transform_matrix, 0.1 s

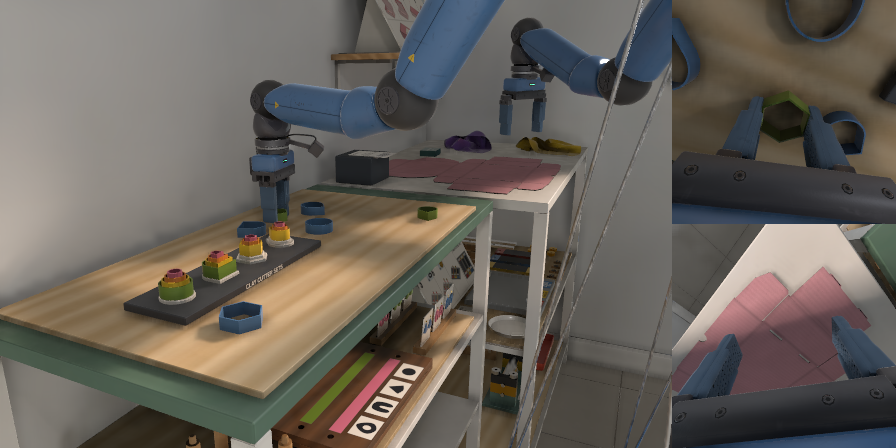R 591 -276 152, 0 0 -100, 0 100 0, 94. L 567 392 34, 0 0 -100, -68 74 0, 43. Base. Camera -490 789 335, 86 -43 -28, -45 -89 -2
right matrix: -1.000 0.000 -0.001 0.591 0.000 1.000 0.000 -0.276 0.001 0.000 -1.000 0.152; gripper: 0.094
left matrix: -0.737 -0.676 0.000 0.567 -0.676 0.737 0.001 0.392 -0.001 0.001 -1.000 0.034; gripper: 0.043
base: 0.000 0.000 0.000

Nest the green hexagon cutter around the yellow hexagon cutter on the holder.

right matrix: -1.000 0.000 0.000 0.591 0.000 1.000 0.000 -0.276 0.000 0.000 -1.000 0.152
left matrix: -0.743 -0.669 -0.001 0.557 -0.669 0.743 0.001 0.397 -0.001 0.001 -1.000 0.065; gripper: 0.038
